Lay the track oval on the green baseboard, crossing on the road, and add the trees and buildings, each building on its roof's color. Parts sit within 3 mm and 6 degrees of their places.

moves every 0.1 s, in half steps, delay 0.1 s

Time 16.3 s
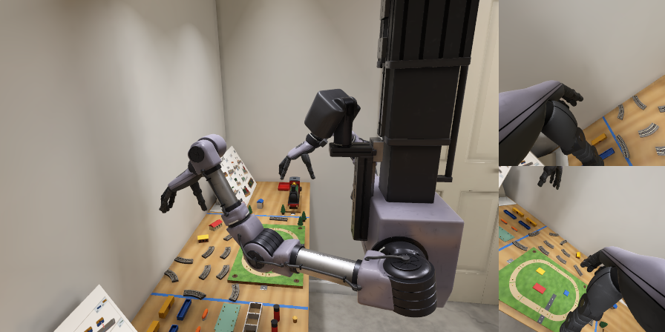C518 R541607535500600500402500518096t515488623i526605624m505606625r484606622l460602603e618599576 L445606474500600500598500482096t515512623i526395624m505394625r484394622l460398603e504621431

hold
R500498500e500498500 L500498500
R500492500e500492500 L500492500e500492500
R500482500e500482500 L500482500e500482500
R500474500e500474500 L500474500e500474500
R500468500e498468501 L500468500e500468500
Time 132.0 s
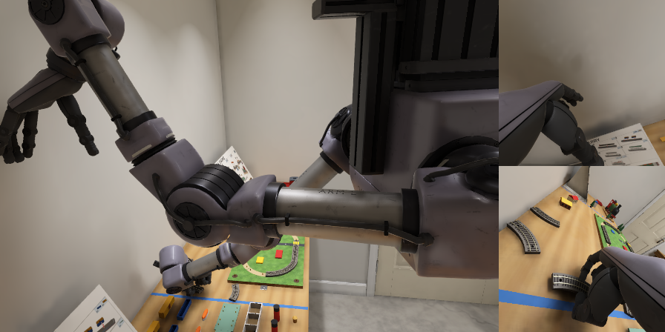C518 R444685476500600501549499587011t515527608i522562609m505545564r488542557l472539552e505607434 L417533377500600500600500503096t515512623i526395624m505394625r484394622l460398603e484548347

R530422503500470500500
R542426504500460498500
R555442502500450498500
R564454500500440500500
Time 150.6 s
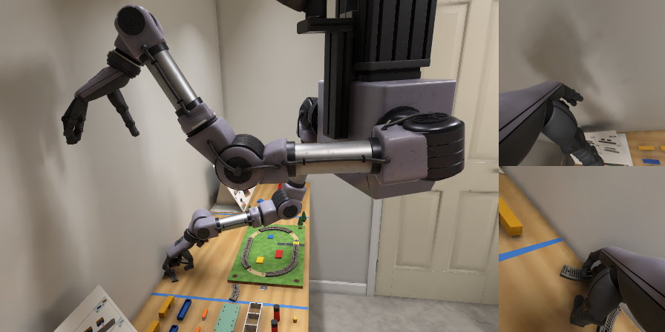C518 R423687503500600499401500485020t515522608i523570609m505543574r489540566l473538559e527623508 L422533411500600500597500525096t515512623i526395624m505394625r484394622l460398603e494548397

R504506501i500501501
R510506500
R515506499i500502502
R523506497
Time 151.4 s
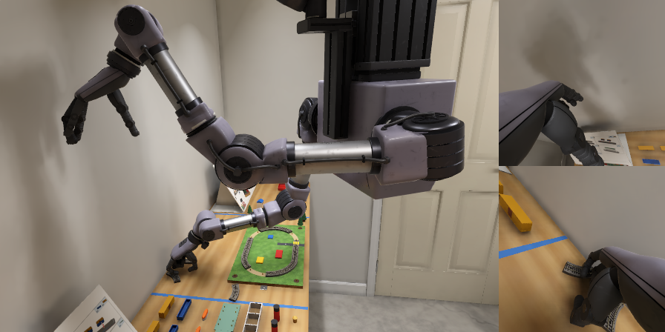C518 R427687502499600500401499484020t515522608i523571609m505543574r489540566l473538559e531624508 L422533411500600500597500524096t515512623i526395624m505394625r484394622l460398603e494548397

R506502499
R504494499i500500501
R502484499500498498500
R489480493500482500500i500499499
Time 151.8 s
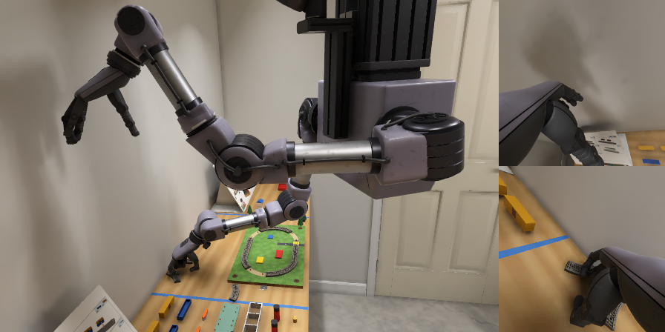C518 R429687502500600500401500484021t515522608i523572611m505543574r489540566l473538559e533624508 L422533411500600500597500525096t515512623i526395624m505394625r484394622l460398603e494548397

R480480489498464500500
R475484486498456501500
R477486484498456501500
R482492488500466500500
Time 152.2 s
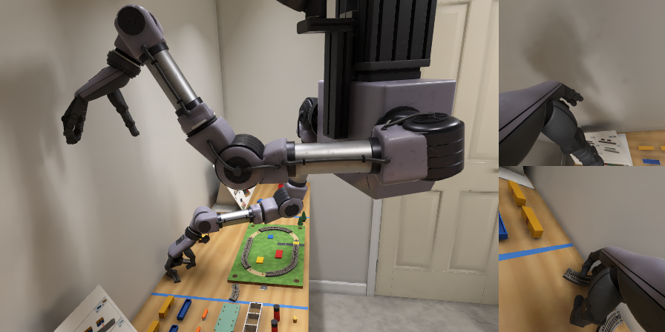C518 R425683500499600500407499463020t515522608i523571610m505543574r489540566l473538559e528622511 L422533411500600500597500525096t515512623i526395624m505394625r484394622l460398603e494548397

R489496493500478500500
R495500497498488500500
hold
R500500500500500500500
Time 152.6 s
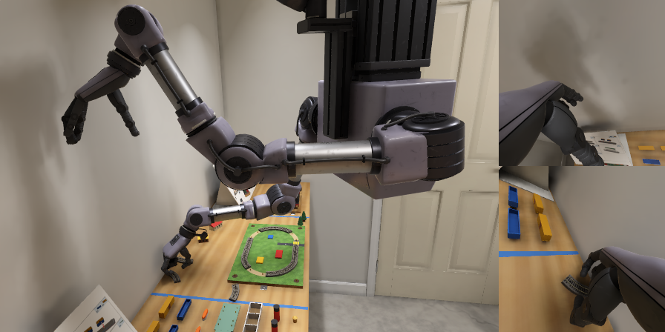C518 R423682498499600499416499446020t515522608i523571610m505543574r489540566l473538559e522620512 L422533411500600500597500525096t515512623i526395624m505394625r484394622l460398603e494548397

hold
R500500502
R501504513500494500500
R504510526502488500500
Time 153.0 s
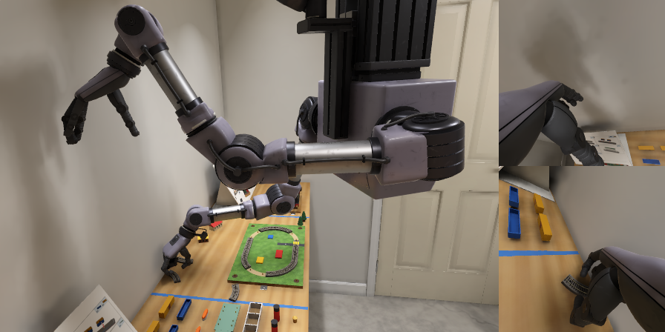C518 R423682498499600499416499446020t515522608i523571610m505543574r489540566l473538559e522620512 L422533411500600500597500524096t515512623i526395624m505394625r484394622l460398603e494548397

R503518530502488500500
R502524525500490500500
R503522515500492500500
R503516507
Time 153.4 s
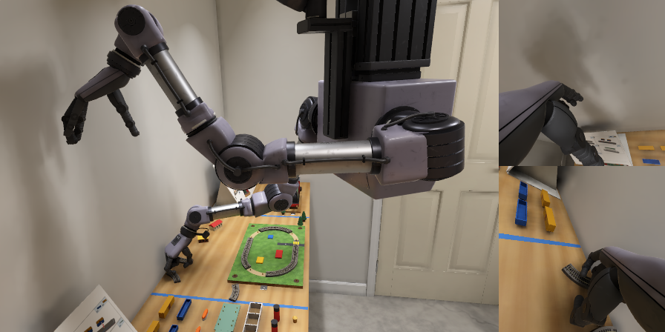C518 R423686503499600500421499439020t515522608i523571610m505543574r489540566l473538559e520618516 L422533411500600500597500525096t515512623i526395624m505394625r484394622l460398603e494548397

hold
R502506500
hold
hold
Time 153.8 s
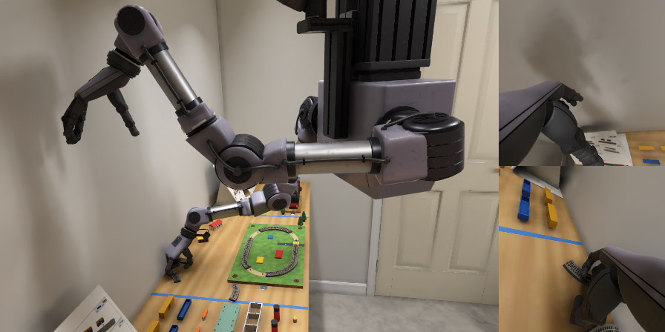C518 R423687504499600500422499438020t515522608i523570609m505543574r489540566l473538559e519618516 L422533411500600500597500525096t515512623i526395624m505394625r484394622l460398603e494548397

R504504499
R504502499
R507502497i500502502
R507502496
R512504493500500498500
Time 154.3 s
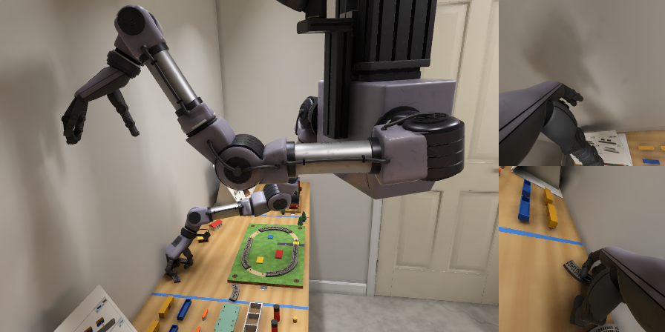C518 R423687504499600500422499438020t515522608i523570609m505543574r489540566l473538559e520618516 L422533411500600500597500524096t515512623i526395624m505394625r484394622l460398603e494548397

R514504491
R512504491
R510504492
hold
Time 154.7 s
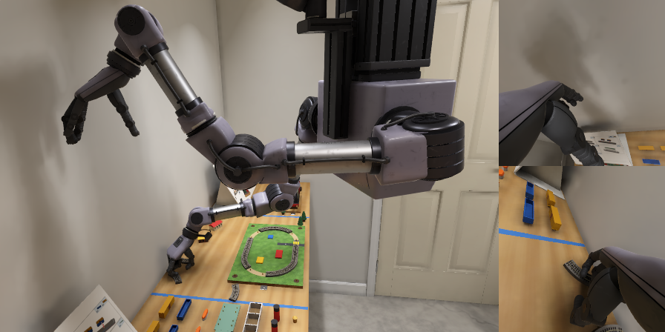C518 R425687502499600500422499438020t515522608i523571610m505543574r489540566l473538559e522619516 L422533411500600500597500524096t515512623i526395624m505394625r484394622l460398603e494548397

hold
R502494499
R501484496500502498500i500501500
R490478483500510500500
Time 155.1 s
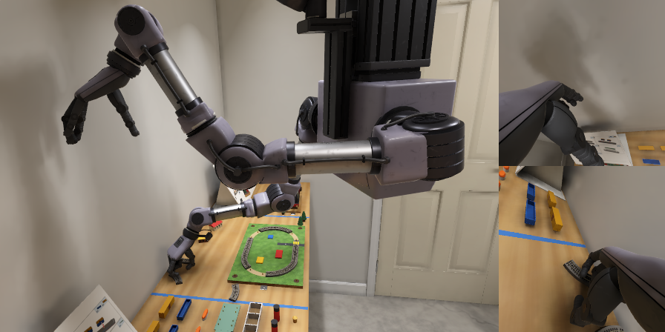C518 R426686502499600500422499438020t515522608i523571611m505543574r489540566l473538559e523619516 L422533411500600500597500525096t515512623i526395624m505394625r484394622l460398603e494548397

R479478468500516502500i500499499
R481486467500514502500
R487492478500510500500
R492496490
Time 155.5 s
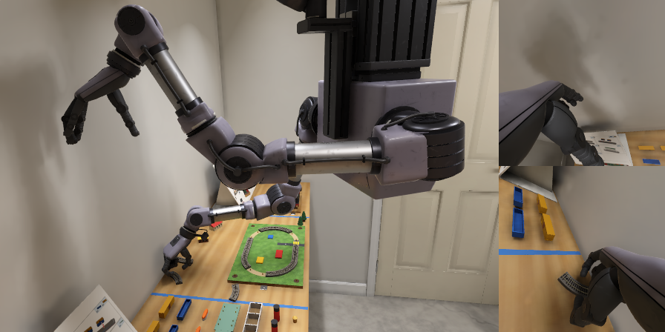C518 R423682497499600500416499445020t515522608i523571610m505543574r489540566l473538559e522621511 L422533411500600500597500525096t515512623i526395624m505394625r484394622l460398603e494548397

hold
hold
hold
R500526500500504502500
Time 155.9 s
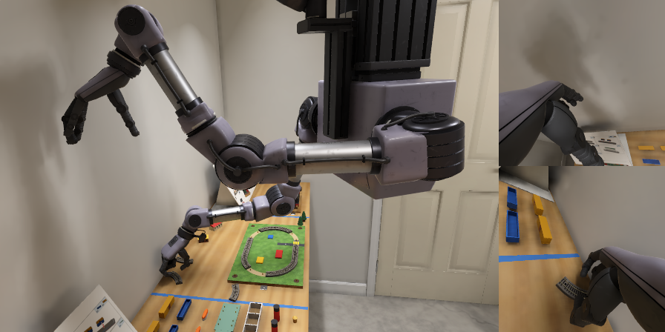C518 R422682495499600500415499447020t515522608i523571610m505543574r489540566l473538559e522621510 L422533411500600500597500525096t515512623i526395624m505394625r484394622l460398603e494548397

R500546502500506502500
R502542500
R500522502
R500510500
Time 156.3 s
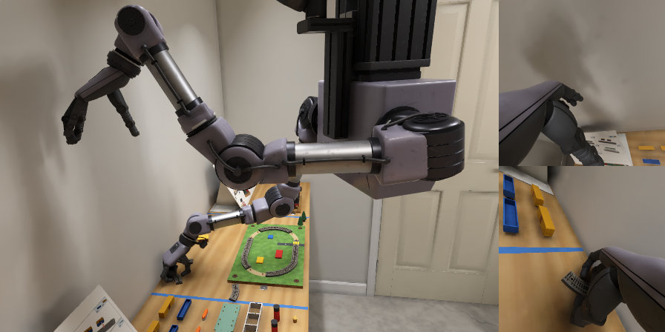C518 R422689495498600499414498449020t515522608i523571610m505543574r489540566l473538559e521621508 L422533411500600500597500525096t515512623i526395624m505394625r484394622l460398603e494548397

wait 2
Rt500503500i500497500
R502506500t500507500i499494500
Rt500510500i499491500
Rt500509501i500496501
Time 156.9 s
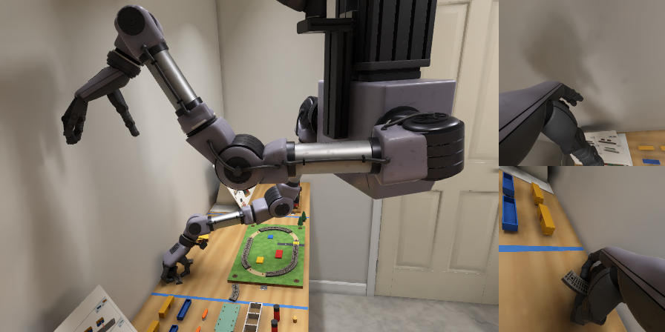C518 R422690496498600500414498449014t515526608i523566609m505543574r489540566l473538559e520621508 L422533411500600500597500525096t515512623i526395624m505394625r484394622l460398603e494548397

Rt500503501i500501500
Rt501497500i500499499m500500499
Rt501497499i500496498m500500497r500500497l500500497
hold
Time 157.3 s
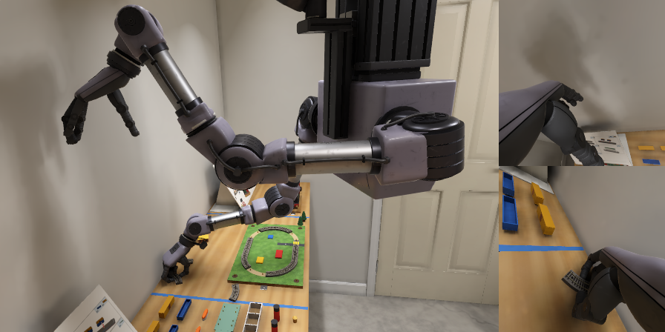C518 R421690496498600500414498449011t515528607i522564609m505543574r489540565l473538559e520621508 L422533411500600500597500525096t515512623i526395624m505394625r484394622l460398603e494548397

Rt500501500i499496499m500500497r500500497
Ri500497500m500500497r500500497l500500498
Ri500497500m500500497l500500498
Rt500502500i500496499m500500497r500500497l500500498
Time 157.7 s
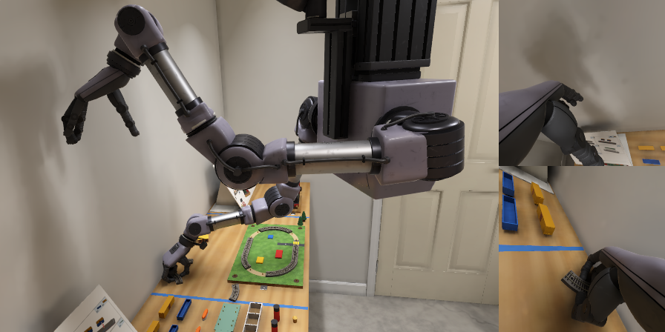C518 R421690496498600500414498449011t516527607i522562609m505543569r489540561l473538555e520621507 L422533411500600500597500525096t515512623i526395624m505394625r484394622l460398603e494548397

Rt500503500m500500497l500501498
hold
Rm500501498r500501499l500501499
R502500500
R502494500
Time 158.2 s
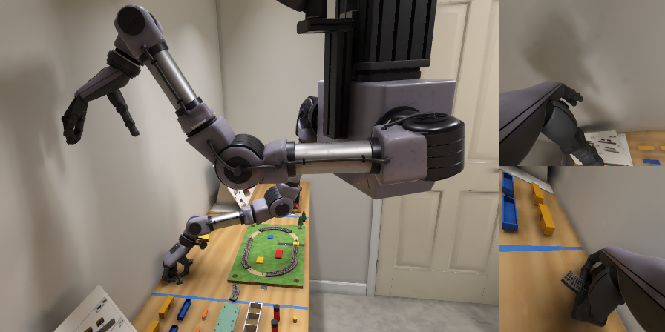C518 R422690496498600500414498449011t516528607i522562609m505544566r488541559l473539553e520621508 L422533411500600500597500525096t515512623i526395624m505394625r484394622l460398603e494548397

R502484500i500496499m500500499r500501499l500501499
R512474511500492500500
R530470530500478500500
R551474553500464500500
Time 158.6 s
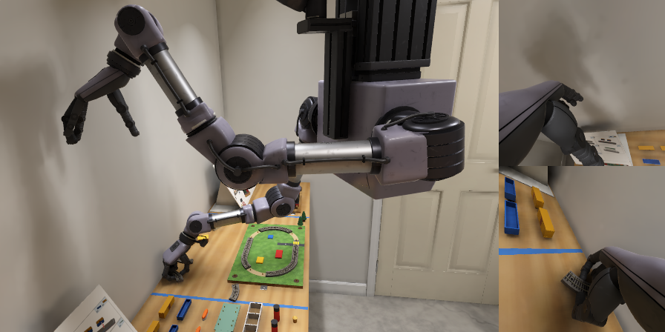C518 R423686496498600500415498447011t515527608i522562609m505544565r488542557l472540552e522621510 L422533411500600500597500525096t515512623i526395624m505394625r484394622l460398603e494548397

R567478567498452500500
R575482573498446500500
R577486573499444498500
R579490576499442498500
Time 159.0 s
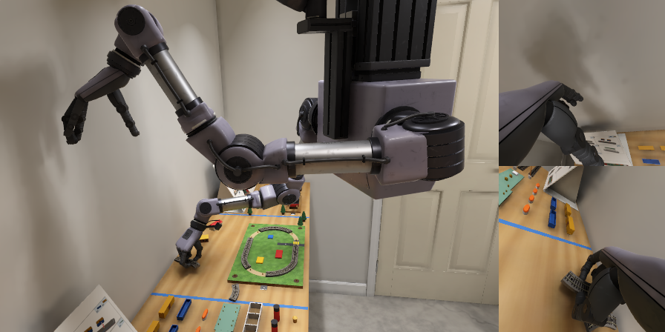C518 R436682509498600499436498423011t515527608i522562609m505544564r488542557l472540552e530617529 L422533411500600500597500524096t515512623i526395624m505394625r484394622l460398603e494548397

R580490578498440500500
R580492578498442500500
R577496575499444498500
R579496576499442498500
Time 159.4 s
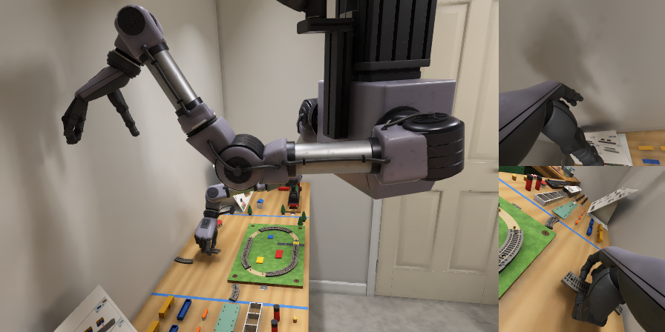C518 R453680525498600499474499403011t515527608i522562609m505544564r488542557l472540552e534606547 L422533411500600500597500524096t515512623i526395624m505394625r484394622l460398603e494548397

R580496578500442498500
R579498576500444498500
R580500578500442498500
R578502578500442498500
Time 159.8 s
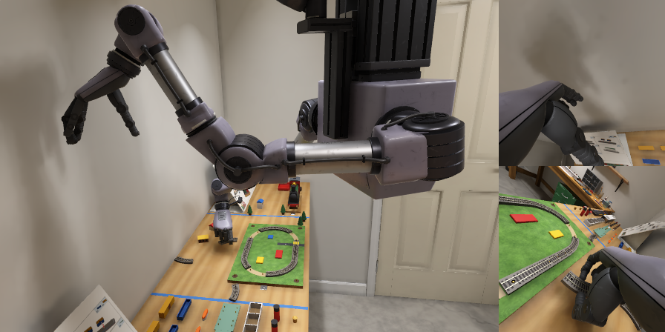C518 R470679542499600499517499401011t515527608i522562609m505544564r488542557l472540552e536598557 L422533411500600500597500525096t515512623i526395624m505394625r484394622l460398603e494548397

R579506576500442498500
R574508571500446498500
R566510562500454498500
R550512549500464498500
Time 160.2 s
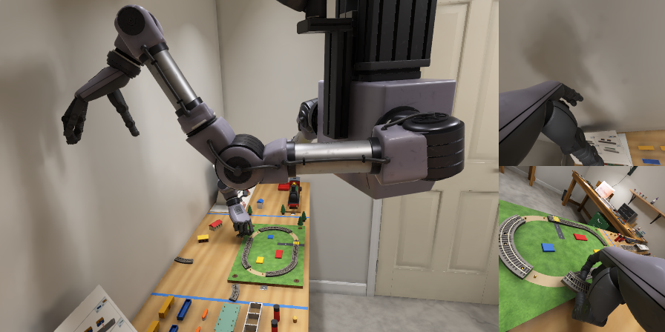C518 R487680557500600499555499417011t515527608i522562609m505544564r488542557l472540552e538593561 L422533411500600500597500524096t515512623i526395624m505394625r484394622l460398603e494548397

R532514532500478498500
R517512514500488498500
R507506506
hold
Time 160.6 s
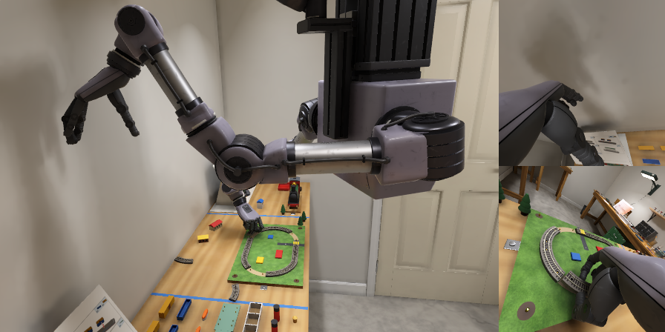C518 R495683565501600499570499429011t515527608i522562609m505544564r488542557l472540552e540594561 L422533411500600500597500525096t515512623i526395624m505394625r484394622l460398603e494548397

hold
hold
R498502500501494502500
R498504500501490504500
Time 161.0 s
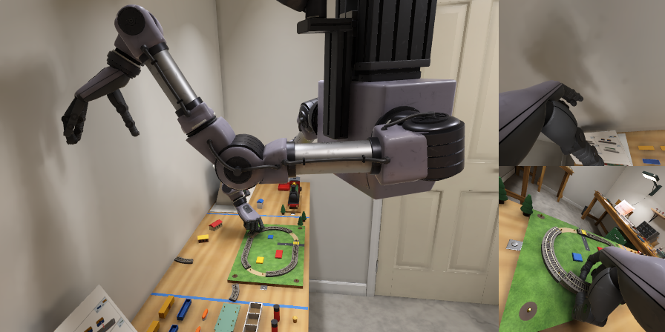C518 R495683565501600499571499429011t515527608i522562609m505544564r488542557l472540552e540594560 L422533411500600500597500525096t515512623i526395624m505394625r484394622l460398603e494548397

R499508498
R500508498
R505508497
R507506497
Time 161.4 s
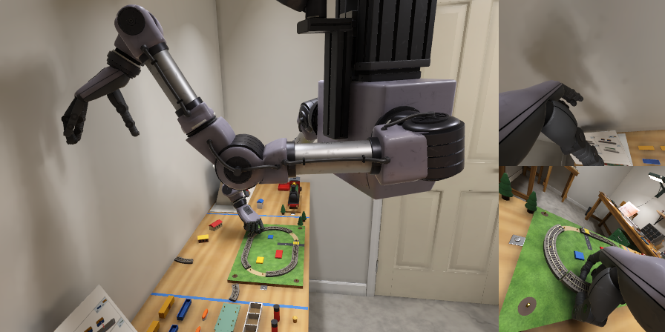C518 R495685565499600500574500432011t515527608i522562609m505544564r488542557l472540552e540595559 L422533411500600500597500525096t515512623i526395624m505394625r484394622l460398603e494548397

R505510497
R502512499
R500508500
hold
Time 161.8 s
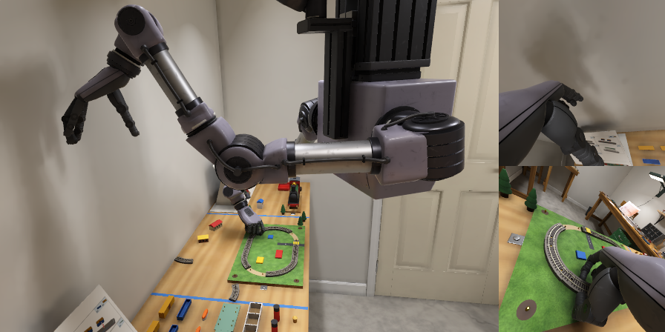C518 R496687564499600500574500432011t515527608i522562609m505544564r488542557l472540552e541597558 L422533411500600500597500525096t515512623i526395624m505394625r484394622l460398603e494548397

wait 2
Rt501502499i500498499
Rt500501500i500499500
Rt500499500i500501500
hold
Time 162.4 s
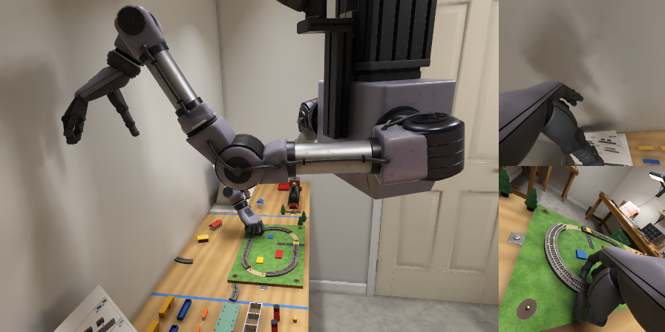C518 R496687564499600500574500432011t515527608i522562610m505544564r488542557l472540552e540597558 L422533411500600500597500525096t515512623i526395624m505394625r484394622l460398603e494548397

R500500500t500498500i500501500
Ri500501500
Rt500495500i500506500m500500501
R500498500i501508500m500499505r500499504l500499503
R500488500t500498500i500506500m500499507r500498506l500499505
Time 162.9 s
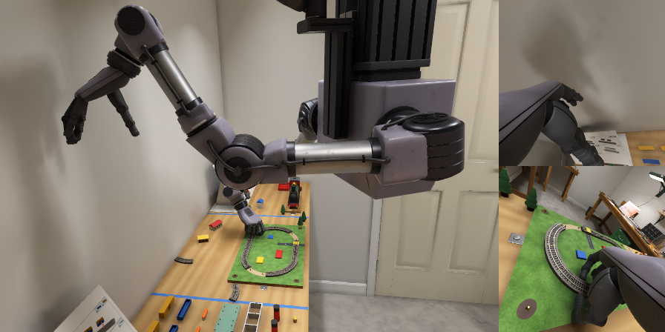C518 R496687564499600500574500432016t515524608i523565609m505544565r488542557l472540552e540597558 L422533411500600500597500525096t515512623i526395624m505394625r484394622l460398603e494548397

R498476500500502500500i500502500m500500506r500498506
R483466492500514500500t501501500m500500504r500499504l500499504
R467462482500530500500m500500503r500500503
R451468472500546500500l500499502
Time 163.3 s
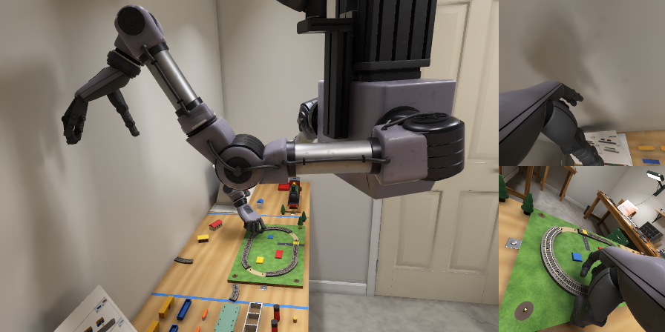C518 R494682564499600500570501429020t515522608i523571610m505543572r489540564l473538557e541593562 L422533411500600500597500524096t515512623i526395624m505394625r484394622l460398603e494548397

R440476466500558500500
R437484461500560502500
R435488462500560502500
R435492462498562500500
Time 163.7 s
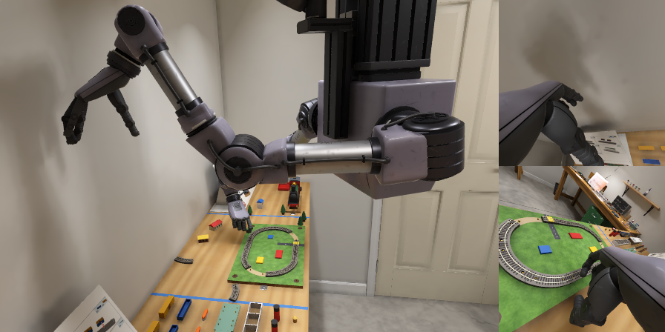C518 R482677557499600501538501407020t516522608i523571610m505543574r489540566l473537559e538588564 L422533411500600500597500525096t515512623i526395624m505394625r484394622l460398603e494548397

R433494460498564500500
R435496460500562502500
R435498462500562502500
R435500462500562502500
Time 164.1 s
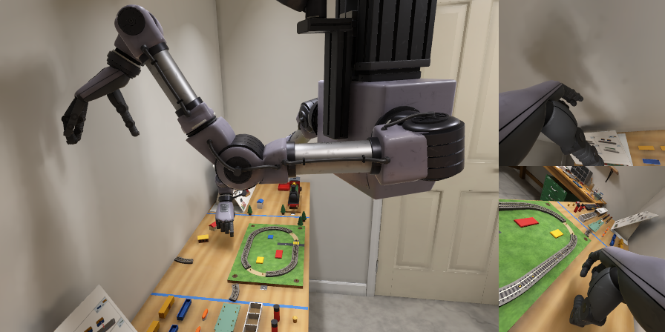C518 R468675548500600500493500400020t516522608i523571610m505543574r489540566l473537559e537589563 L422533411500600500597500525096t515512623i526395624m505394625r484394622l460398603e494548397

R435500462500562502500
R435502460500562502500
R433504460501562502500
R435506460501562502500
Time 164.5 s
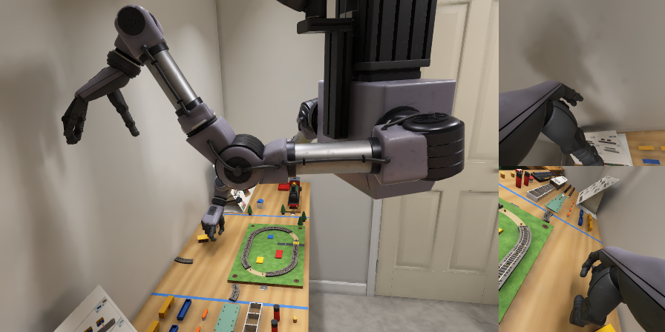C518 R454675540500600500448500414020t516522608i523571610m505543574r489540566l473537559e538594560 L422533411500600500597500525096t515512623i526395624m505394625r484394622l460398603e494548397

R435506460501562502500
R435508460502562500500
R433508460501562502500
R442510466501554502500
